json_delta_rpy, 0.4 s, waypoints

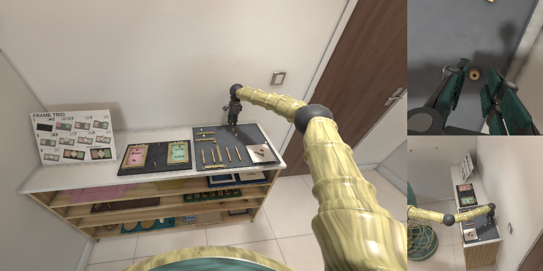R 987 -343 87, -1 1 -100, 100 -3 -1, 29. Base. Head -9 40. Camera 135 -14 722, 75 -11 -65, -15 -99 0

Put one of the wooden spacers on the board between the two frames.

{"arm": {"position": {"x": 2.1, "y": -16.8, "z": -30.2}, "rotation": {"roll": -0.2, "pitch": -0.9, "yaw": -0.1}}, "base": {"forward": 0.0, "left": 0.0, "turn_left": 0.1}, "head": {"pan": 0.1, "tilt": 0.0}}
